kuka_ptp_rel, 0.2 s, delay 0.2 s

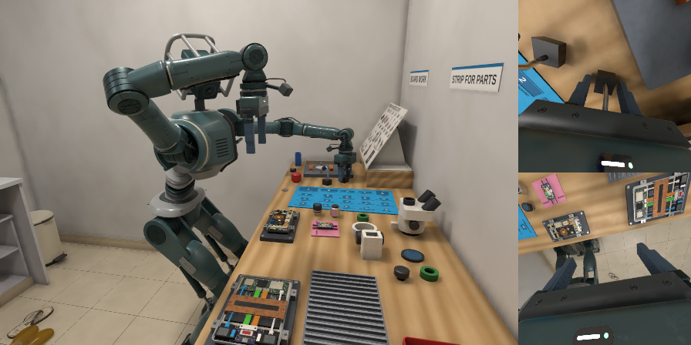R joints -2 125 28 107 -49 100 -150, 337 -343 332, 0 0 -100, 0 -100 0, 110. L joints 81 42 -86 58 -95 85 -24, 585 354 23, 0 0 -100, 65 76 0, 48. Torso joints 267. Base. Camera 530 -1083 484, -24 93 -29, 97 24 -5

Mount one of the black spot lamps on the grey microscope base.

L: GRIP(0.3)
